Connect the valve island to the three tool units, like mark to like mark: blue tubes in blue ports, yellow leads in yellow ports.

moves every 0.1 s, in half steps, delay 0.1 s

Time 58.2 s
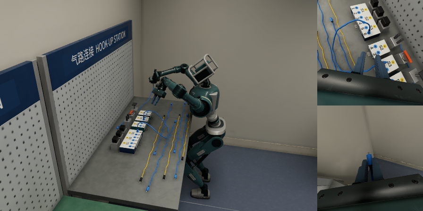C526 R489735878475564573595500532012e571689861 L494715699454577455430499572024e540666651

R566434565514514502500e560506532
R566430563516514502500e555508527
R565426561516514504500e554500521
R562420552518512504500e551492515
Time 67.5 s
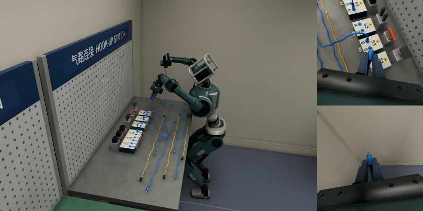C526 R522695878500565576600500500012e590674863 L490719727459582459426497567012e530666677

R497544447478498499500e490504501 L510480394505480493500e533486414
R499542447478498501500e494506501 L500488395505480493500e525506415
R499540447478500501500e496498497 L492492392505480495500e523516416
R499540447478500501500e499492494 L490494394503482494500e524522421
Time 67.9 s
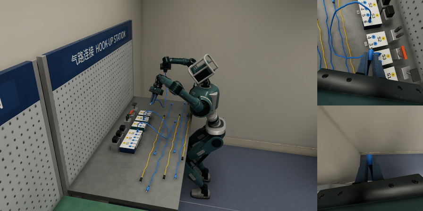C526 R522704868499575566600500501012e589675863 L491717708468585458418497558012e535664663

R501538448478500501500e498496498 L488494394505482495500e526524427
R503538450478498499500e496506501 L488496394505482495500e527528431
R500536454480498499500e494508503 L487496399505482495500e526528439
R501528464484500500500 L489498416503484496500e520524454
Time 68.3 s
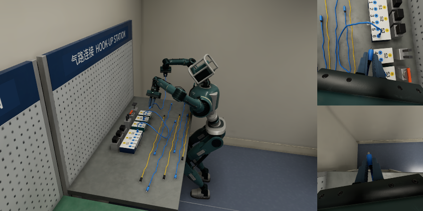C526 R522712856499585553600500502012e588675862 L488716684477587457411499546012e540670646

R501518476490500501500 L492498436500488498500e516518468
R500510488 L496498465500494498500e510508483
R499504496498500500500 L500498488
R500500500
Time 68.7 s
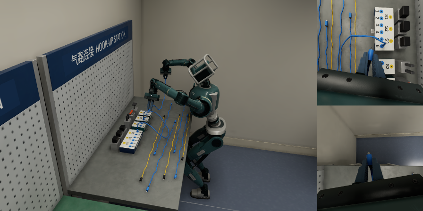C526 R522715852499588547600500501012e587676862 L487715673482588457408500539012e544674639

hold
hold
B499502500
B498505500
B497509500
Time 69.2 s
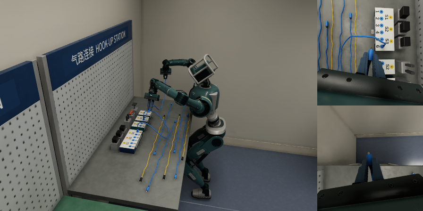C526 R522715852499588547600500501012e587676862 L487715673482588457408500539012e544674639

B495513500
B494517500
B492521500
B491524500
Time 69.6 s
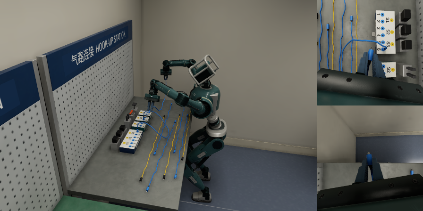C526 R523715846499588547600500501012e588676857 L488715667482588457408500539012e545674633

B490526499
B490529499
B489531500
B488533500
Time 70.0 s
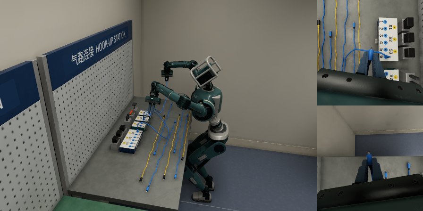C526 R525715835499588547600500501012e590676845 L490715656482588457408500540012e547674622

B487535500
B486537500
B486538500
B486539499
